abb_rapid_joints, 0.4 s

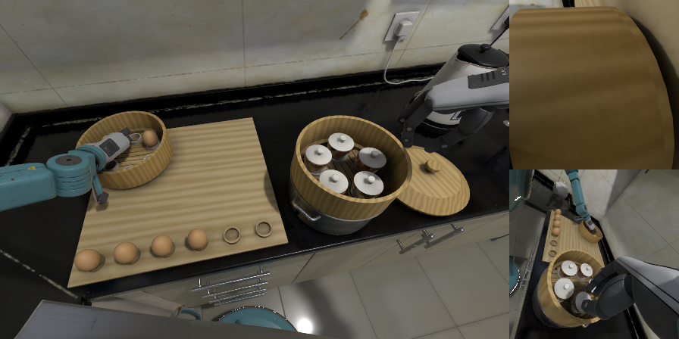R joints 119 71 -103 115 116 -60 -30, 438 -243 249, 1 0 -100, 36 93 0, 18, tips 15 30 124, 21 64 125, 4 63 125. L joints 53 73 -81 105 -17 -44 44, 535 468 43, 47 67 -58, -84 53 -7, 50, tips 15 -15 124, 21 -79 125, 4 -80 125. Torso joints 288. Base. Head 6 54. Camera 148 8 533, 58 6 -81, 11 -99 0
T_ROB_R: MoveAbsJ [118.8,70.7,-103.2,114.6,116.0,-59.6,-29.7], vmax, fine, tool0;
T_ROB_R: g_MoveTo 18.1;
T_ROB_R: Set_thumb [15.2,30.4,124.1];
T_ROB_R: Set_index [21.3,63.6,125.2];
T_ROB_R: Set_middle [4.1,63.4,125.3];
T_ROB_L: MoveAbsJ [52.9,73.2,-81.4,104.5,-17.0,-44.4,44.2], vmax, fine, tool0;
T_ROB_L: g_MoveTo 49.6;
T_ROB_L: Set_thumb [15.2,-15.2,124.2];
T_ROB_L: Set_index [21.2,-79.3,125.4];
T_ROB_L: Set_middle [3.7,-80.2,125.2];
Set_torso [288.3];
Set_base [0.0,0.0,0.0];
Set_head [6.4,54.3];

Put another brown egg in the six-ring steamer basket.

T_ROB_R: g_MoveTo 17.9;
T_ROB_R: Set_thumb [15.8,30.5,124.3];
T_ROB_R: Set_index [21.3,63.7,125.2];
T_ROB_R: Set_middle [4.3,62.7,125.2];
T_ROB_L: MoveAbsJ [53.9,73.9,-81.1,105.9,-15.0,-44.8,42.5], vmax, fine, tool0;
T_ROB_L: g_MoveTo 50.7;
T_ROB_L: Set_thumb [15.1,-14.6,124.2];
T_ROB_L: Set_index [21.1,-79.8,125.4];
T_ROB_L: Set_middle [3.7,-79.3,125.2];
